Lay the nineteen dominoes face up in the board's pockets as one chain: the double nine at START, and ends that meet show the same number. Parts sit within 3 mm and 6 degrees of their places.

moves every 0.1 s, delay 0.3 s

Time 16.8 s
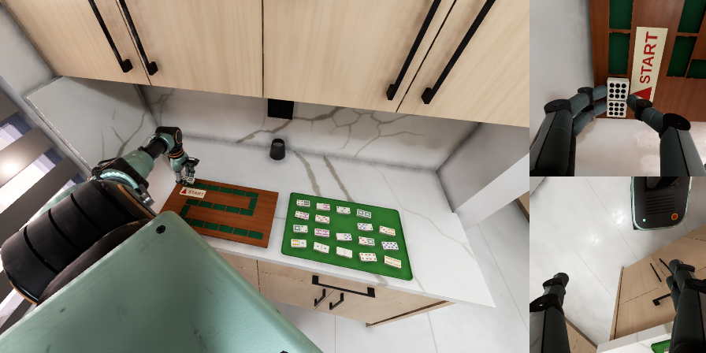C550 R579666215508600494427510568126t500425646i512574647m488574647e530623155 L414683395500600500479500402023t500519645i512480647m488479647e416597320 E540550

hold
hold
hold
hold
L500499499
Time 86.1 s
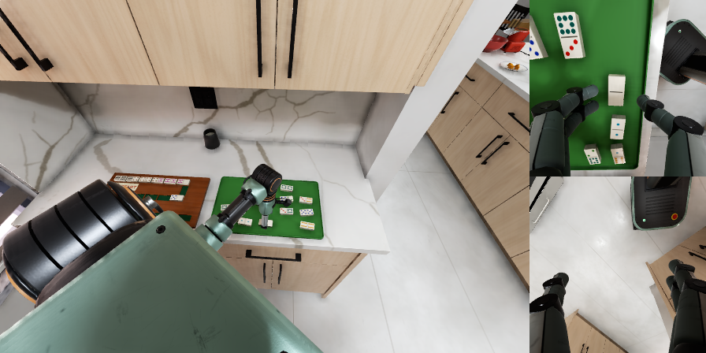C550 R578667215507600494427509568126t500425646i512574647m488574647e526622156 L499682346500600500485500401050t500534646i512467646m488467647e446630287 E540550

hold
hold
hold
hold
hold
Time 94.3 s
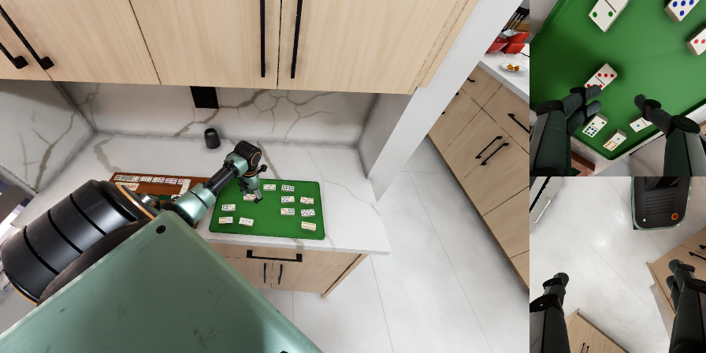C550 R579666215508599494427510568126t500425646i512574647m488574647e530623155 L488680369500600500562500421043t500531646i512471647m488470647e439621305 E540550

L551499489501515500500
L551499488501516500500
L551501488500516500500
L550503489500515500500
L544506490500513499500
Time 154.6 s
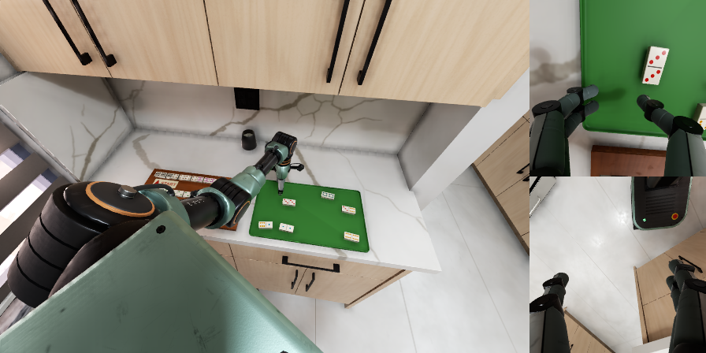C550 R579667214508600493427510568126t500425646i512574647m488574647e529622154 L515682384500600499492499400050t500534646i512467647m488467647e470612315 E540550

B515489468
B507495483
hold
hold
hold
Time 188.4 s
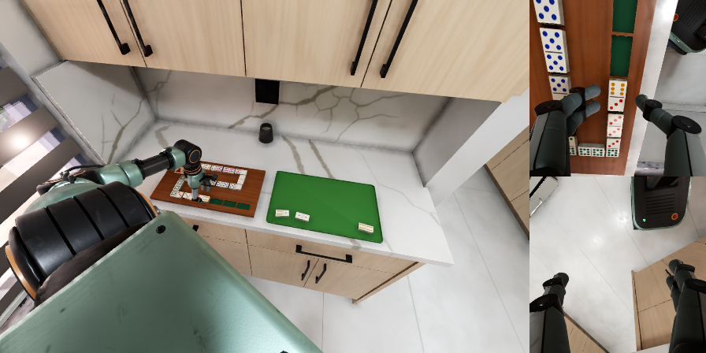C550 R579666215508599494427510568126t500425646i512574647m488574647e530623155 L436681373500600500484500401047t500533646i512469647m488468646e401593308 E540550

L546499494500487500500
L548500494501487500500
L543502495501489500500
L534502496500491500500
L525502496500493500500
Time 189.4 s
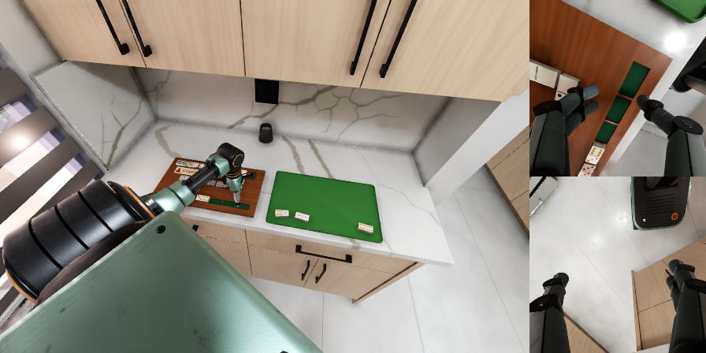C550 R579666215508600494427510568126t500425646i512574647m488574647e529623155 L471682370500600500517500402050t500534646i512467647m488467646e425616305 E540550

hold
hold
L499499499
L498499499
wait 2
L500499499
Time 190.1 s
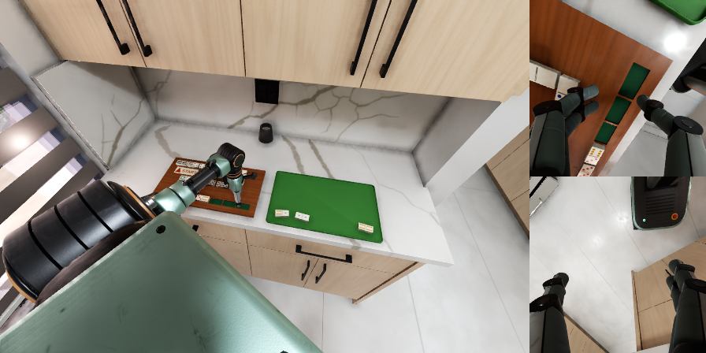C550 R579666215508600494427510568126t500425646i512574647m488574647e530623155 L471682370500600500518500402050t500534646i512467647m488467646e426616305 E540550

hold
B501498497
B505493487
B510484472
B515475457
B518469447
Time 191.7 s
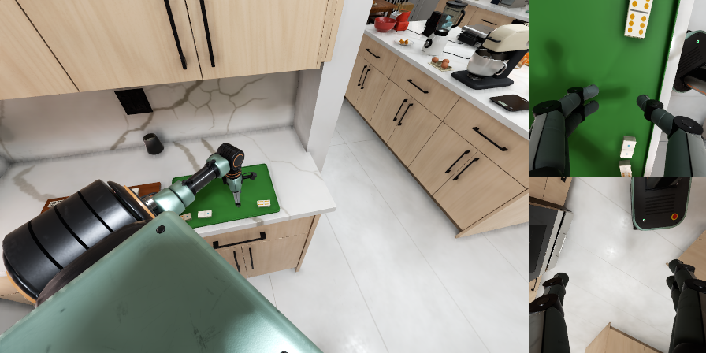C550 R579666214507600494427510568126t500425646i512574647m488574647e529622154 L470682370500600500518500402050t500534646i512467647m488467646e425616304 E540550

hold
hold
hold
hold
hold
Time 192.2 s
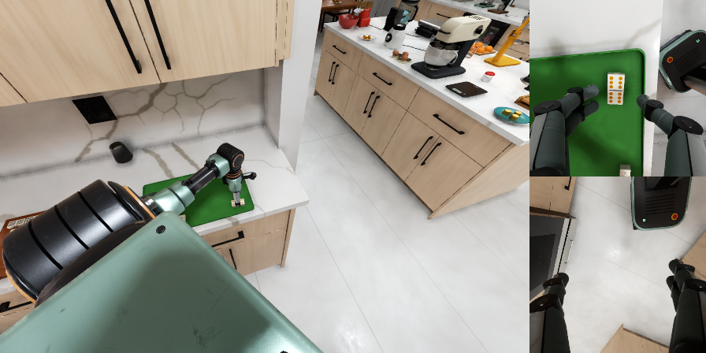C550 R579666215507600494427510568126t500425646i512574647m488574647e529622154 L470682370500600500518500402050t500534646i512467647m488467646e425616305 E540550

hold
hold
hold
hold
L501506499t500496500i500504500m500503501
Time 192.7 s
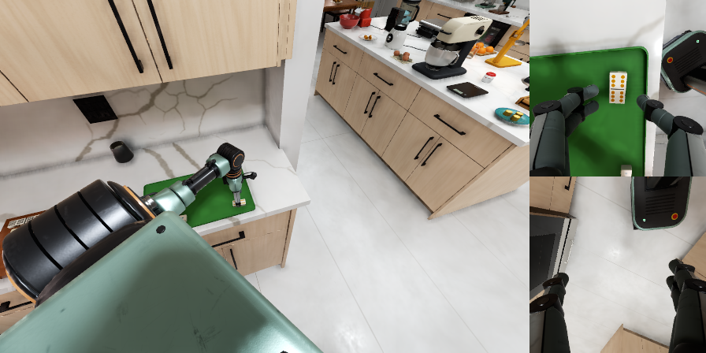C550 R579666215508600494427510568126t500425646i512574647m488574647e529623155 L471682370500600500518500402050t500534646i512467647m488467646e426616305 E540550

L502513499t500494500i500505500m500505501
L502515499i500506500m500505500
L501513500t500494500i500506500m500506500
L501509499t500494500i500506500m500506500
L500506499t500494500i500506500m500506500
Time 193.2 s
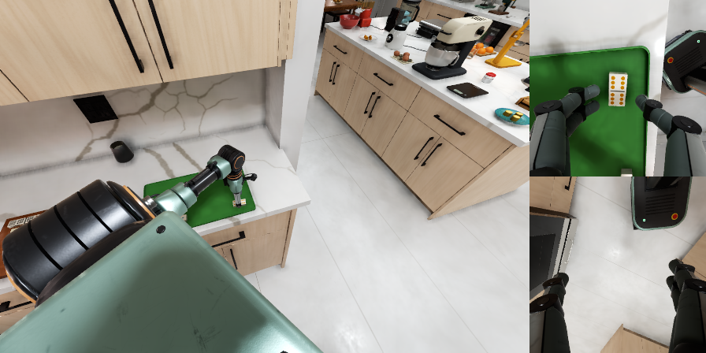C550 R579666215508599494427510568126t500425646i512574647m488574647e530623154 L471685370500600500518500402045t500531646i512470647m488469647e428617304 E540550

Lt500494500i500506500m500506500
Lt500494500i500506500m500506500
Lt500494500i500506500m500506500
L500497499t500499499i500501499m500503499
L500491499t500495498i500504499m500503499
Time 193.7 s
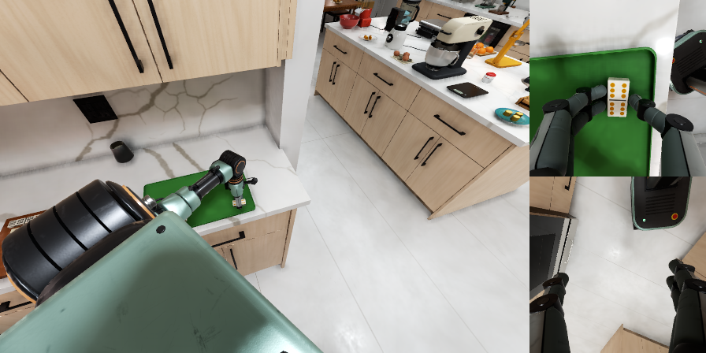C550 R579666215508600494427510568126t500425646i512574647m488574647e530623154 L472690370500600500518500402028t500522646i512478647m488477647e430619304 E540550

L500484499t500492497i500506498m500505498
L498480498500501500500t500490497i500507498m500506498
L496480498500502500500
L491485499500505500500
L488490499500508500500i500507498
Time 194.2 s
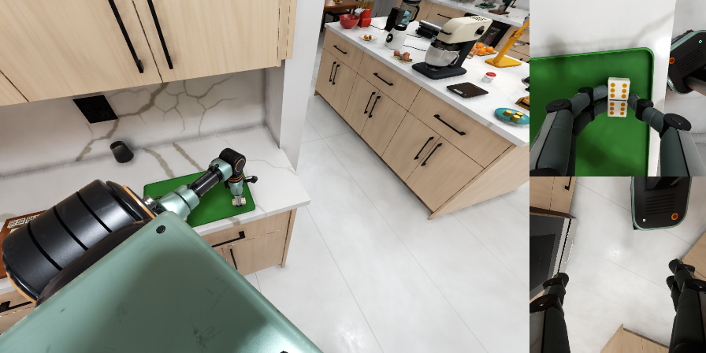C550 R579666215508600494427510568126t500425646i512574647m488574647e530623154 L472687370500600500518500402024t500521646i512480647m488480647e429618304 E540550

L485494500500510500500
L482496500500511500500
L480498499500513500500
L479499499500514500500
L482499500500512500500
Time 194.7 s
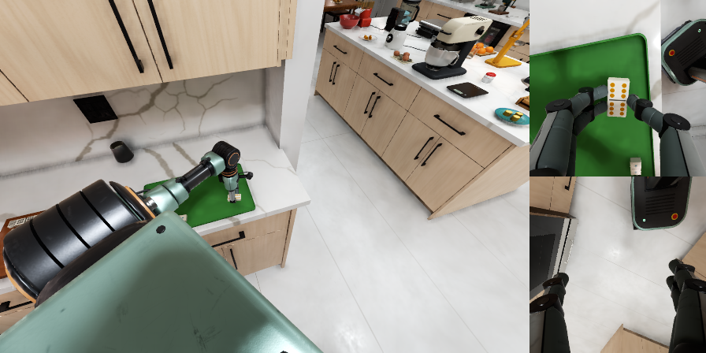C550 R579666215508600494427510568126t500425646i512574647m488574647e530623155 L467680370500600500506500400023t500520646i512480647m488480647e421613306 E540550

L485499499500510500500
L489499499500507500500
L493499499500504500500
L497499499500502500500
hold
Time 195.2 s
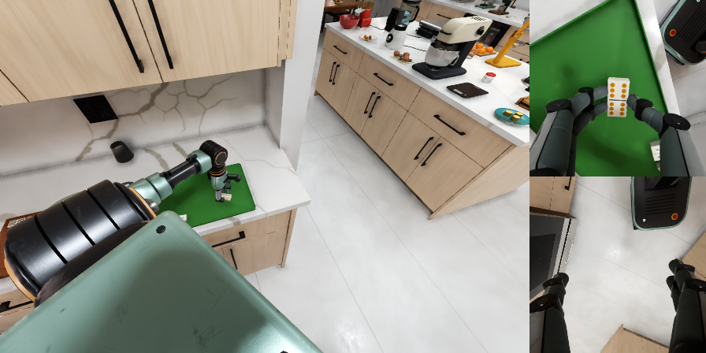C550 R579666215508600494427510568126t500425646i512574647m488574647e530623155 L456680371500600500483500401023t500520646i512480647m488480647e413607306 E540550

hold
hold
hold
L501498499
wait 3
B499502503
B494508513
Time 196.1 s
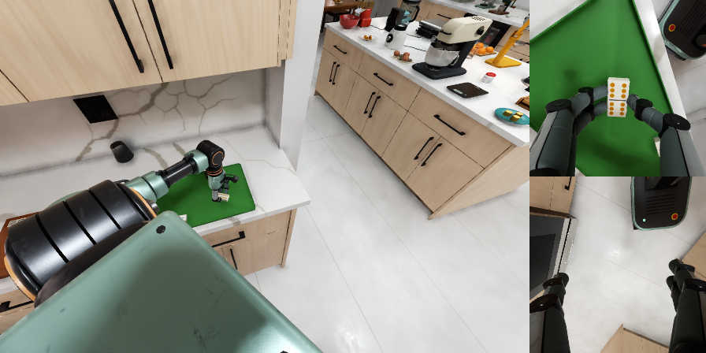C550 R579666215508600494427510568126t500425646i512574647m488574647e530623154 L455680371500600500479500402023t500520646i512480647m488480647e411605306 E540550

B487516528
B481524542
B476531552
B471537562
L497500500 B467540569
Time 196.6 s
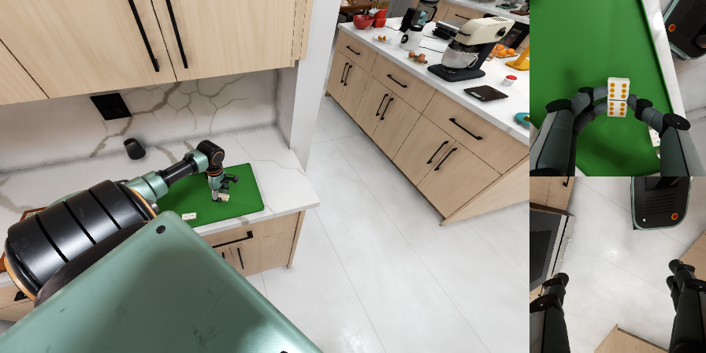C550 R578667215507600494427509568126t500425646i512574647m488574647e527622154 L453680371499600500480500402023t500520646i512480647m488480647e411605307 E540550

L499499499 B466541571
B465542573
B469538567
B471535563
B475530554
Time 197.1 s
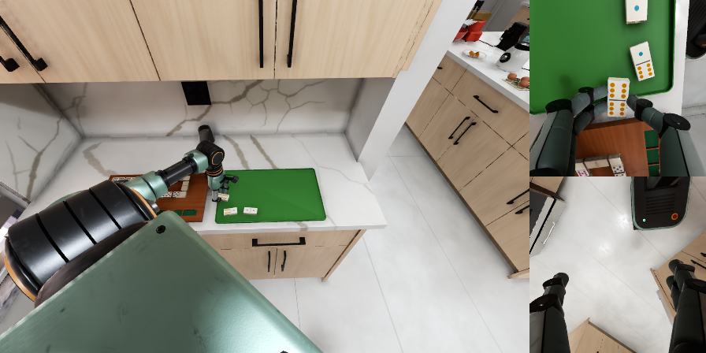C550 R579666214508599493427510568126t500425646i512574647m488574647e531622152 L455680370500600500479500402023t500520646i512480647m488480647e416605307 E540550

B481524541
B488516528
B494508514
hold
hold
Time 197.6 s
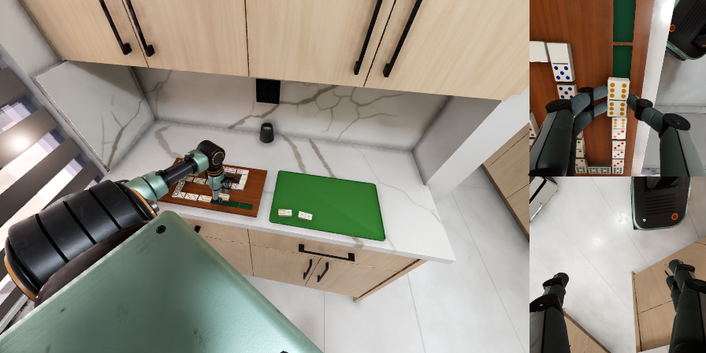C550 R580666214508599494428510568126t500425646i512574647m488574647e533623153 L456680371501600500479500402023t500520646i512480647m488480647e415605307 E540550

hold
hold
hold
hold
hold
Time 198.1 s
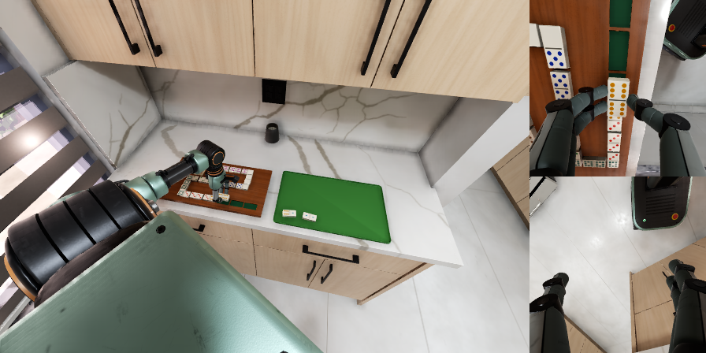C550 R579667215507600494427510568126t500425646i512574647m488574647e529622154 L454680371500600500479500402023t500520646i512480647m488480647e410605306 E540550

hold
hold
L502505499
L501511500
L501512500
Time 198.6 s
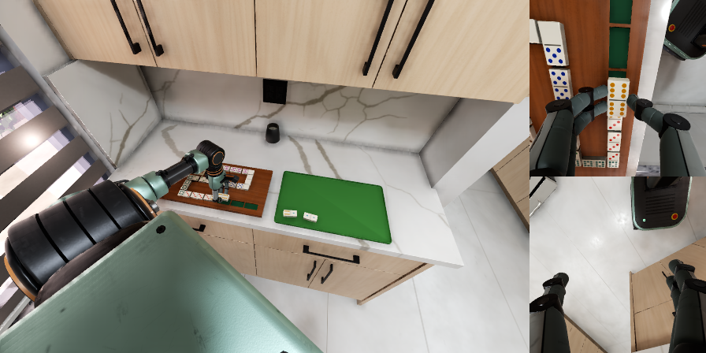C550 R579666215508600494427510568126t500425646i512574647m488574647e530623155 L455680371500600500479500402023t500520646i512480647m488480647e411605306 E540550

L501509499
L501505498
hold
hold
hold
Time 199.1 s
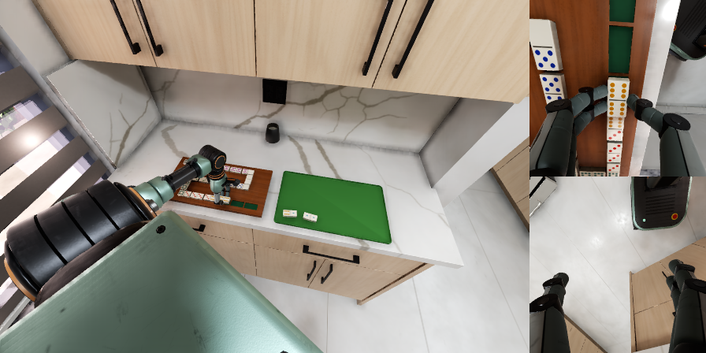C550 R579666215508599494427510568126t500425646i512574647m488574647e530623154 L455686371500600500479500402023t500520646i512480647m488480647e415609305 E540550

L500500499500499500500
L499502500
L500503500
L500502499
hold
hold
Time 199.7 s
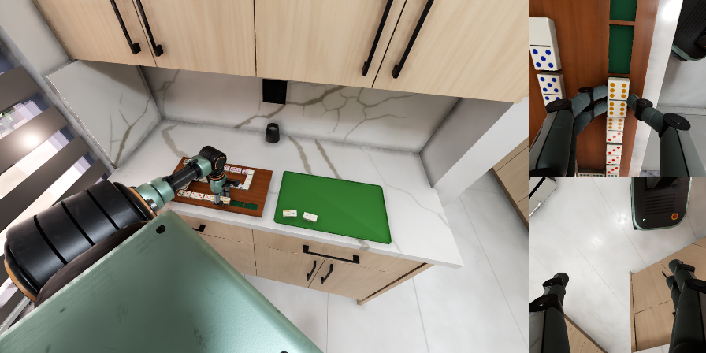C550 R579666215508600494427510568126t500425646i512574647m488574647e530623155 L455686371500600500480500402023t500520646i512480647m488480647e415610305 E540550

Lt500496499i500504499m500503499
L500499498500499500500t500501500i500501500m500501500
Lt500502500i500498500m500499500
L500498499t500503500i500497500m500497500
L500491499t500503500i500496500m500496500
L501484499t500507500i500492500m500492500
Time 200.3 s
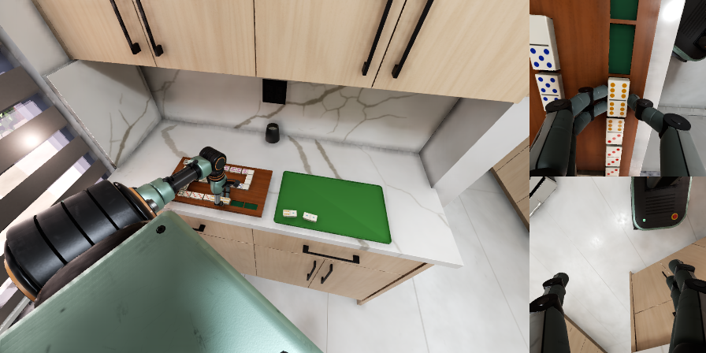C550 R579666215508600494427510568126t500425646i512574647m488574647e530623155 L455687371500600500481500402025t500521646i512480647m488480647e415610305 E540550

L505485498t500508500
L509488497
L517492495500499500500t500503499
L526495494
L533497493500498500500
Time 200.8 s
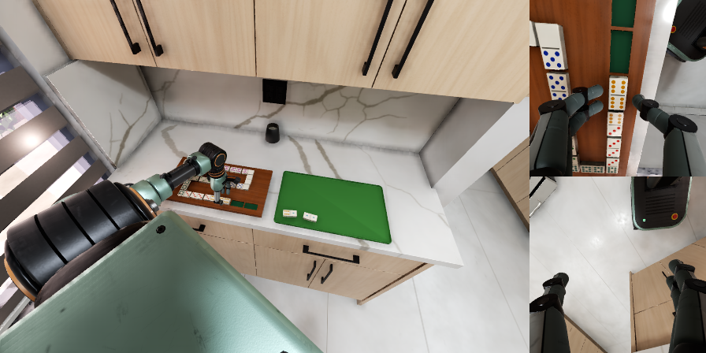C550 R579666215508599494427510568126t500425646i512574647m488574647e530623155 L457682371500600500481500402040t500529646i512472647m488472647e414608306 E540550

L540497492500498500500
L546498490500498500500
L547499490500497500500
L548499490500497500500
L547499490501498500500
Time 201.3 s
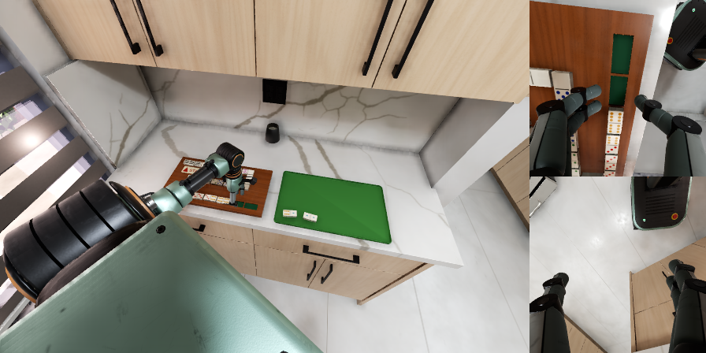C550 R579666215508599494427510568126t500425646i512574647m488574647e530623155 L474680368500600500484500401043t500531645i512471647m488471647e424616304 E540550

L547499489501498500500
L546499489500497501500
L546501490500497500500
L547504490500498500500
L541506491500498500500
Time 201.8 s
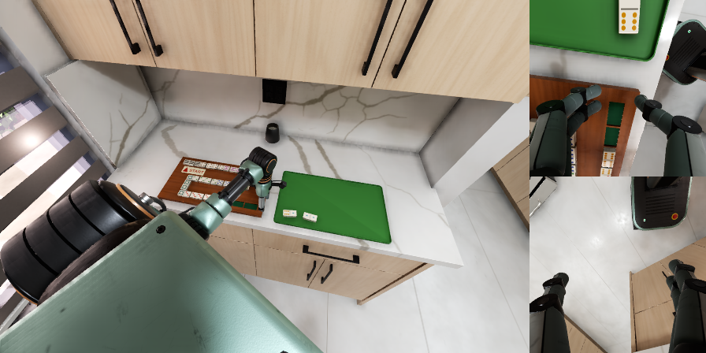C550 R579666215508600494427510568126t500425646i512574647m488574647e529623155 L500680362500600500489500401043t500531645i512471647m488471647e449625300 E540550

L533507492501498500500
L523507495
L514506497
L506503498
hold
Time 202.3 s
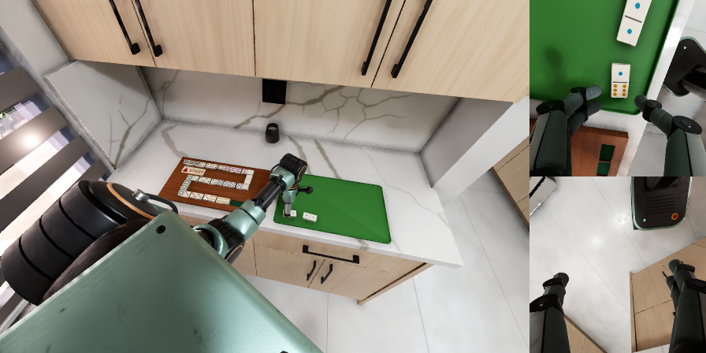C550 R579666215508600494427510568126t500425646i512574647m488574647e529622155 L522683358500600500493500400043t500531645i512471647m488471647e471626296 E540550

hold
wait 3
L498500500
hold
hold
hold
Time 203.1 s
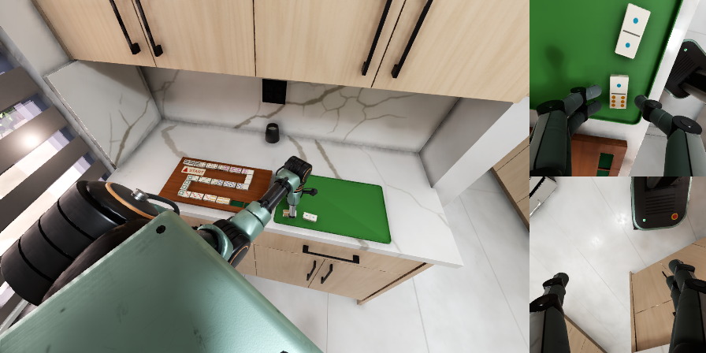C550 R579666215508600494427510568126t500425646i512574647m488574647e529622154 L524685358500600500493500400043t500531645i512471647m488471647e475625296 E540550

L499506498t500496500i500506499m500506499
L500512497
L500512498t500496501i500506500m500506500
L500507499t500496500i500505500m500505500
L499502499500499499500t500495500i500505500m500505500
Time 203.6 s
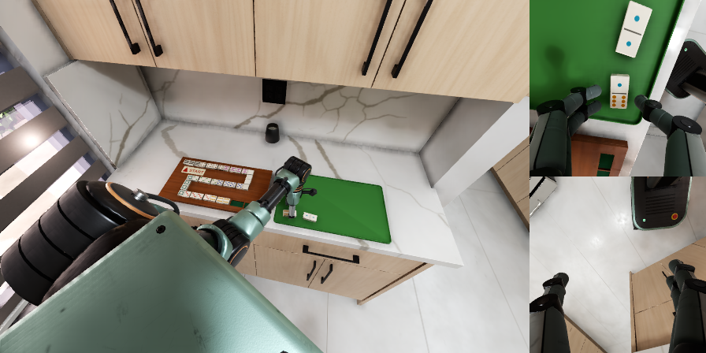C550 R579666215508600494427510568126t500425646i512574647m488574647e529622154 L524686358500600500493500400042t500530645i512472647m488471647e474625296 E540550

L499500499t500495500i500505500m500505500
L499499500500500500500t500495500i500505500m500505500
L500498499t500495500i500505500m500505500
L500491499t500498500i500501500m500501500
L498484499t500495498i500503499m500503499
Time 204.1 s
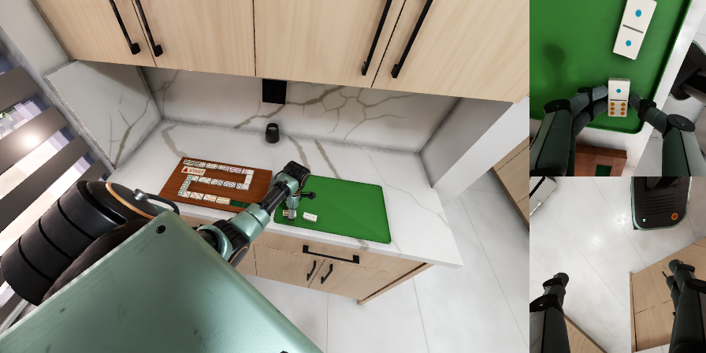C550 R579666215508600494427510568126t500425646i512574647m488574647e529622154 L524690357500600500494500400027t500523645i512480647m488480647e474625295 E540550

L494481500t500492497i500505498m500505498
L489481501500501500500i500506498m500506498
L480485503t500491498i500507498m500507498
L471490505500502500500
L462495506500503500500t500492497
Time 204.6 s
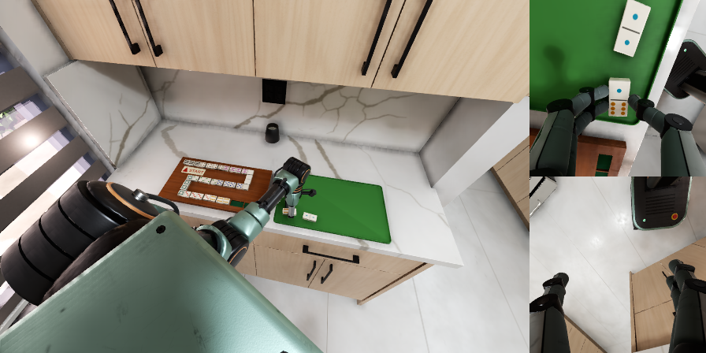C550 R579666215508600494427510568126t500425646i512574647m488574647e529622154 L523685357500600500494500400024t500522646i512481647m488481647e473626295 E540550

L453497508499504500500
L449498509499504500500
L447499509500504500500
L445500510500504500500
L448502509500504500500
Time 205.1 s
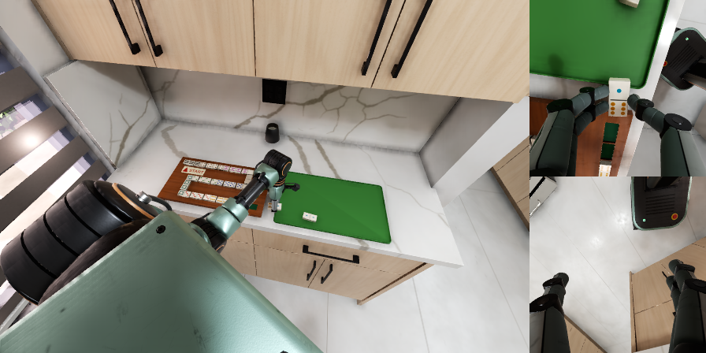C550 R579666215508600494427510568126t500425646i512574647m488574647e529622154 L506680361500600500489500401023t500521646i512481647m488482647e457626298 E540550

L453503508500503500500
L461504506500503500500
L472504504
L483504502500501500500
L491502500
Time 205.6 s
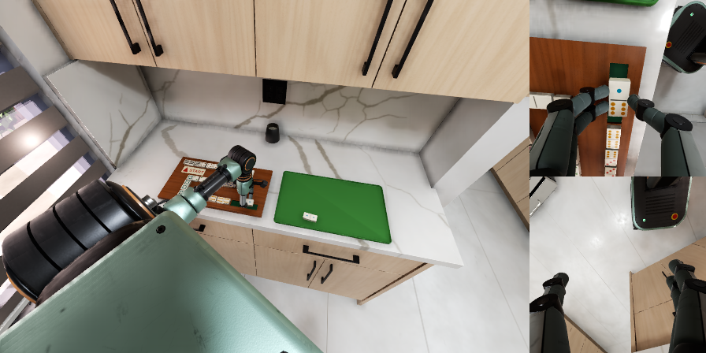C550 R579666215508600494427510568126t500425646i512574647m488574647e530623154 L479681366500600500482500402023t500521645i512482647m488482647e431620302 E540550

hold
hold
hold
hold
hold
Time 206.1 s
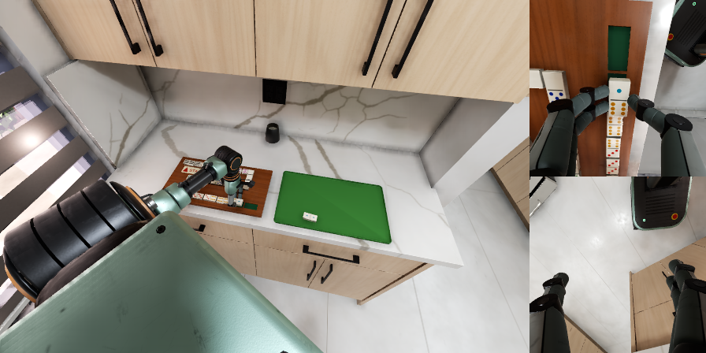C550 R579666215508600494427510568126t500425646i512574647m488574647e530623155 L469683368500600500479500402023t500521645i512482647m488482647e423616303 E540550

L501499499
hold
L501498499
hold
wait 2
L500503500
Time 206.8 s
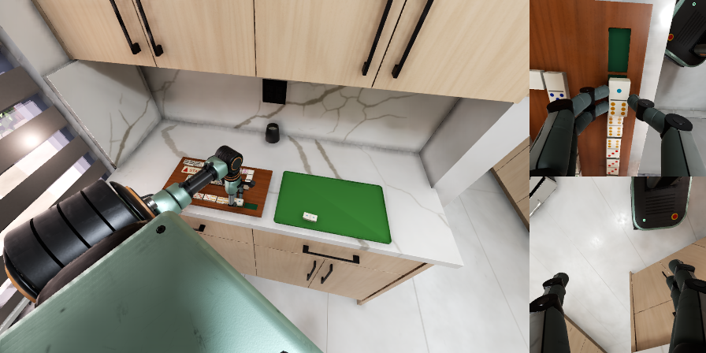C550 R579666215508600494427510568126t500425646i512574647m488574647e530623155 L470683368500600500480500402023t500521645i512482647m488482647e424616303 E540550

L500507501
L500507500
L499506500
L499504499
L500502499
hold
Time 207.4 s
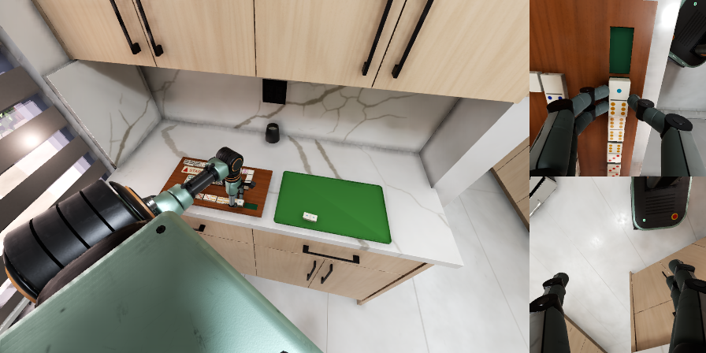C550 R579666215508600494427510568126t500425646i512574647m488574647e530623154 L470685368500600500480500402023t500521645i512482647m488482647e425617303 E540550

hold
hold
Lt500496499i500504499m500503499
L500498499t500499500i500500501m500500501
Lt500501500i500498500m500498500
L500497499t500503500i500497500m500497500
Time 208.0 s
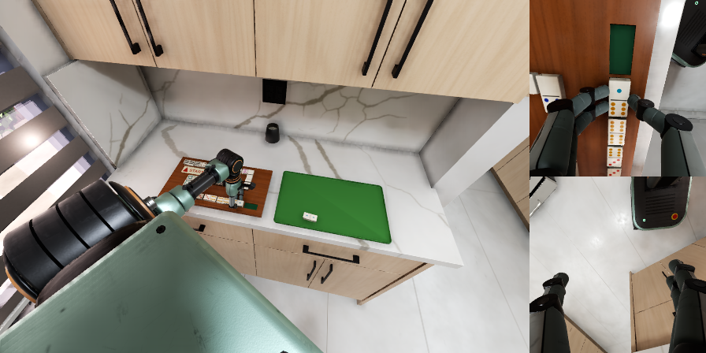C550 R579666215508600494427510568126t500425646i512574647m488574647e530623155 L470687368500600500479500402023t500521645i512482647m488482647e426617303 E540550

L500491499t500504499i500496499m500496499
L501485498t500508500i500491500m500491500
L504485497t500506500i500491500
L509489497m500494500
L518493496500501500500i500497500
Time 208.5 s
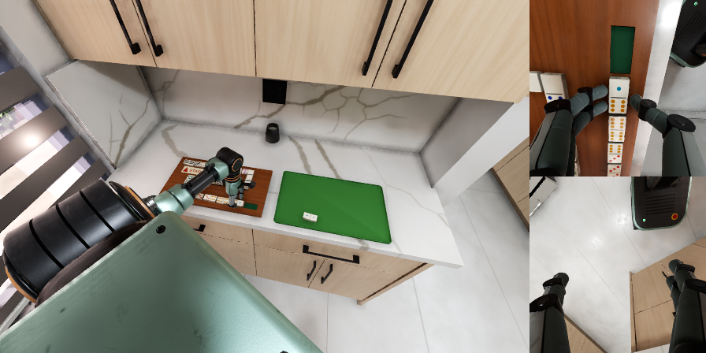C550 R579666215508600494427510568126t500425646i512574647m488574647e530623154 L470685368500600500480500402030t500525645i512478647m488478647e425617303 E540550

L527495494
L537496491500502500500
L543498490
L549499489500502500500
L550499489500503500500
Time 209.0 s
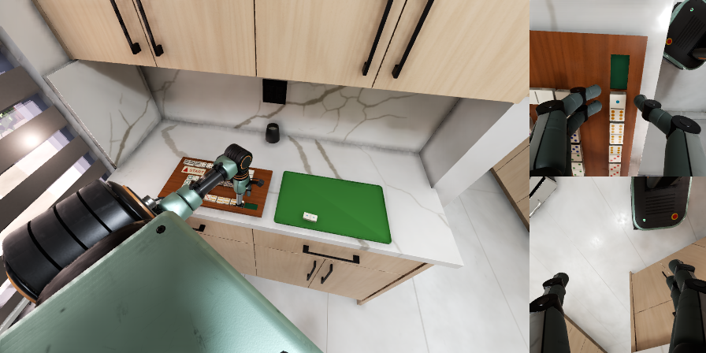C550 R579666215508599494427510568126t500425646i512574647m488574647e530623154 L480680366500600500478500402043t500530646i512470647m488471647e430619303 E540550

L550498488
L550498488501502500500
L551499488501503500500
L551499489500503500500
L550501489500502500500
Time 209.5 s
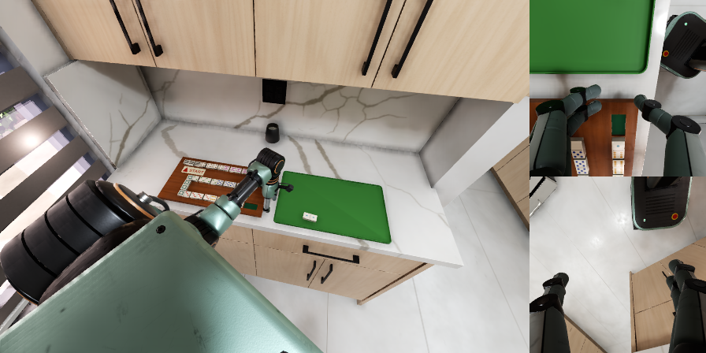C550 R579666215508600494427510568126t500425646i512574647m488574647e529623155 L506680361500600500474500403043t500530646i512470647m488471647e455626299 E540550

L549504489500502500500
L543506490501502500500
L535507492501502500500
L525507493
L515506496
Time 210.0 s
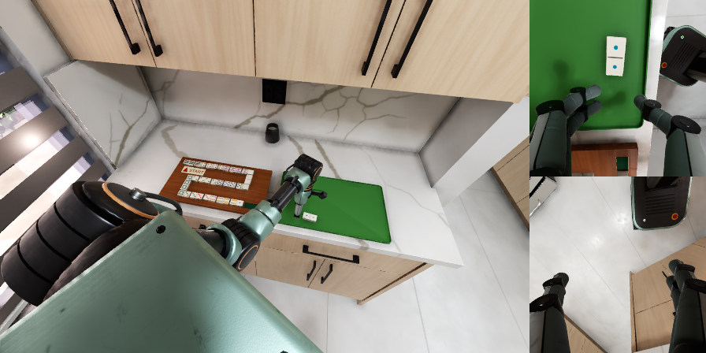C550 R579666215508600494427510568126t500425646i512574647m488574647e529622155 L534682355500600499470499405043t500530646i512470647m488471647e480624295 E540550

L506503498
hold
hold
hold
hold
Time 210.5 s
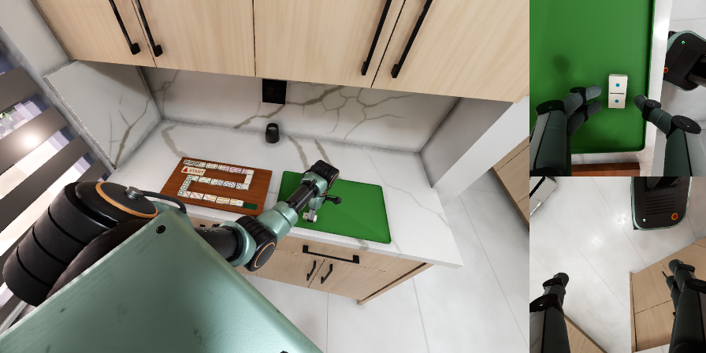C550 R579666215508600494427510568126t500425646i512574647m488574647e529622154 L544685353499600500468500405043t500530646i512470647m488471647e490620295 E540550

hold
L498500500
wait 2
L499499500
hold
L500500500t500496500i500505500m500505500
L500506499500501500500t500495500i500506500
L500511499t500495500i500506500m500505500
